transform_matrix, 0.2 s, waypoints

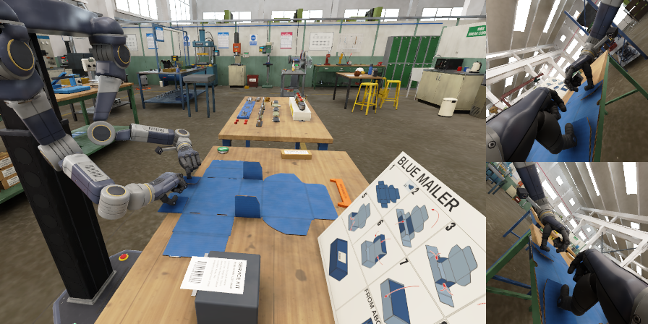R 391 -51 829, 37 52 -77, 26 74 63, 13, tips 17 28 107, 17 68 108, 6 43 74, -10 40 67, -21 39 59. L 390 55 830, 38 -52 -76, -27 72 -63, 13, tips 17 -27 107, 17 -67 108, 6 -43 75, -10 -40 66, -22 -39 60. Base. Camera 681 -725 1262, -11 91 -41, 99 11 0
right matrix: -0.890 0.260 0.374 0.391 0.433 0.736 0.520 -0.051 -0.140 0.625 -0.768 0.829; gripper: 0.013; thumb: 0.017 0.028 0.107; index: 0.017 0.068 0.108; middle: 0.006 0.043 0.074; ring: -0.010 0.040 0.067; little: -0.021 0.039 0.059
left matrix: -0.883 -0.275 0.380 0.390 -0.450 0.725 -0.522 0.055 -0.132 -0.632 -0.764 0.830; gripper: 0.013; thumb: 0.017 -0.027 0.107; index: 0.017 -0.067 0.108; middle: 0.006 -0.043 0.075; ring: -0.010 -0.040 0.066; little: -0.022 -0.039 0.060
base: 0.000 0.000 0.000

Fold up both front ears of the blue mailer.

right matrix: -0.890 0.256 0.377 0.395 0.435 0.723 0.536 -0.071 -0.135 0.641 -0.755 0.858; gripper: 0.017; thumb: 0.019 0.023 0.108; middle: 0.006 0.044 0.074; ring: -0.010 0.041 0.066; little: -0.021 0.039 0.060
left matrix: -0.883 -0.270 0.383 0.394 -0.451 0.713 -0.537 0.075 -0.128 -0.647 -0.752 0.861; gripper: 0.017; thumb: 0.019 -0.023 0.108; middle: 0.006 -0.044 0.074; little: -0.021 -0.039 0.060
